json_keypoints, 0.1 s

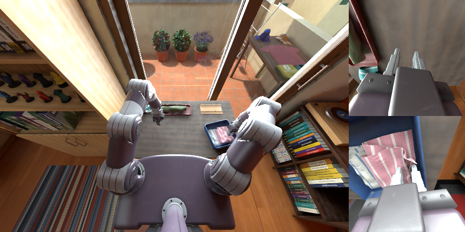R 391 -442 45, -1 1 -100, 18 -98 -1, 24. L 477 119 75, 1 0 -100, -97 26 -1, 34. Base. Head 0 57. Camera 13 -2 891, 54 0 -84, 0 -100 0
{"right": {"points": [392.1, -442.5, 164.5, 387.1, -419.8, 44.8, 395.0, -463.4, 44.4]}, "left": {"points": [475.7, 118.3, 195.4, 450.6, 125.5, 75.2, 502.6, 111.6, 75.6]}, "base": [0.0, 0.0, 0.000], "head": [0.000, 1.001]}

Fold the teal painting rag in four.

{"right": {"points": [392.0, -441.4, 175.3, 387.0, -418.6, 55.5, 394.9, -462.2, 55.1]}, "left": {"points": [475.6, 118.8, 195.4, 450.5, 125.8, 75.2, 502.6, 111.9, 75.7]}, "base": [0.0, -0.1, 0.000], "head": [-0.002, 1.001]}
